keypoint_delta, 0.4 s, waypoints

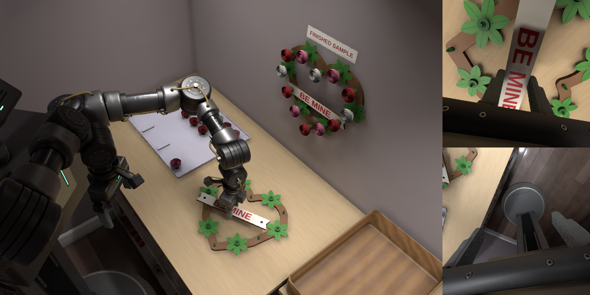R -272 772 547, 0 100 0, -22 0 -98, 110. L 18 1115 761, 0 100 0, 46 0 89, 37. Base. Camera 1190, -1 72 69, 100 2 0

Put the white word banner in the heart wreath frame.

R500500500 L497521482485500463516500531
